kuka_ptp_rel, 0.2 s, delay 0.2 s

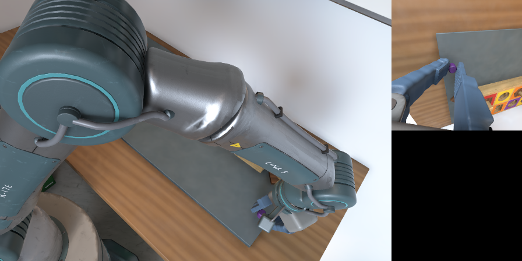R joints 58 28 101 16 59 -35, 351 -408 48, 13 22 -97, 52 82 26, 17. Torso joints 27. Base. Camera 17 -361 659, 58 24 -78, 48 -88 9

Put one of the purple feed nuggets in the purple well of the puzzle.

GRIP(16.9)
